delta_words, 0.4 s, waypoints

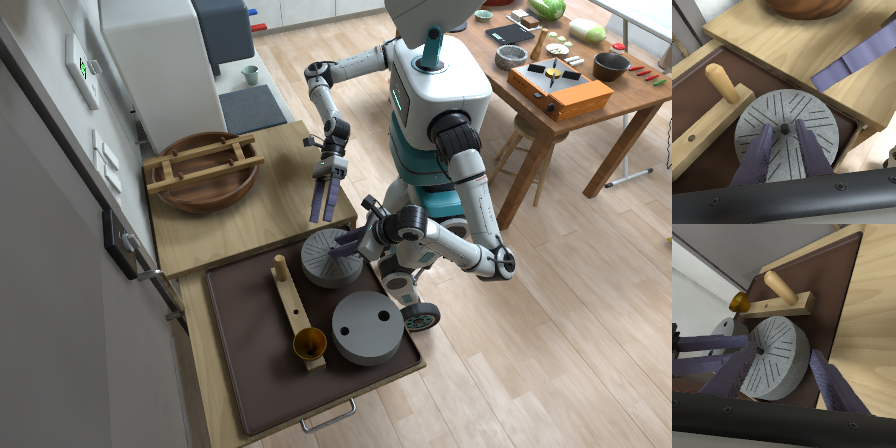R -44 866 728, -18 52 -84, -46 71 54, 78. L 2 866 627, -62 73 28, 39 -3 92, 34. Base. Camera 938, 0 78 63, 100 0 0

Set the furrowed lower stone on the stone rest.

R right 0 L right 19 up 15 near 13 tipaway 10 ccw 12 tipright 2 open 40 B500500500
